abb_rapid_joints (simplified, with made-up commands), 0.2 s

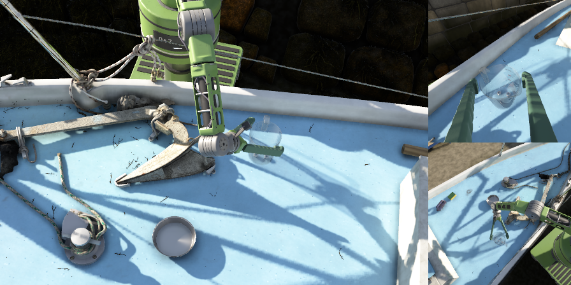R joints -24 75 50 45 88 -134, 554 456 129, -63 49 -60, 62 79 0, 138. Torso joints 112. Camera 1634 431 1747, -53 -8 -85, -22 97 5
MoveAbsJ [-23.7,75.4,50.2,44.5,87.6,-134.1], v10, fine, tool0;
g_MoveTo 138.4;
Set_torso [111.8];

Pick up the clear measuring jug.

MoveAbsJ [-23.6,76.9,49.0,44.5,87.4,-134.4], v80, fine, tool0;
